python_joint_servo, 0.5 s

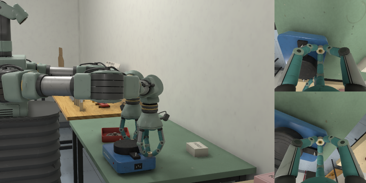R joints 95 44 -102 96 -117 98 -66, 524 -260 68, 0 0 -100, -6 -100 0, 19, tips 0 -17 146, 15 9 146, -16 9 147. L joints 87 -1 -90 73 -128 109 81, 512 -84 67, 0 0 -100, 75 67 0, 19, tips 0 17 146, 14 -8 146, -17 -9 147. Torso joints 302. Base. Camera 114 -1424 489, 29 94 -16, 96 -30 0
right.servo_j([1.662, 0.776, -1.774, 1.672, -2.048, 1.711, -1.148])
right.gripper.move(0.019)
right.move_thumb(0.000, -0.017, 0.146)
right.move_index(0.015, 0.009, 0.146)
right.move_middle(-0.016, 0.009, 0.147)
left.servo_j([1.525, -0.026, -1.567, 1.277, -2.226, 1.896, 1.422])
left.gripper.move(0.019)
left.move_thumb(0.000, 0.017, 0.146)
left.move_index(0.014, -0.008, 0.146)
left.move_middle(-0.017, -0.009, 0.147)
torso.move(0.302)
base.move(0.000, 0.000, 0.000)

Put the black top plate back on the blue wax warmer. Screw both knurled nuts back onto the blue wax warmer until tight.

right.servo_j([1.796, 0.802, -1.844, 1.741, -1.975, 1.722, -1.790])
right.gripper.move(0.005)
right.move_thumb(0.000, -0.011, 0.144)
right.move_index(0.008, 0.005, 0.142)
right.move_middle(-0.008, 0.004, 0.143)
left.servo_j([1.550, -0.014, -1.473, 1.340, -2.297, 2.038, 2.019])
left.gripper.move(0.004)
left.move_thumb(0.000, 0.012, 0.144)
left.move_index(0.007, -0.004, 0.143)
left.move_middle(-0.009, -0.005, 0.143)
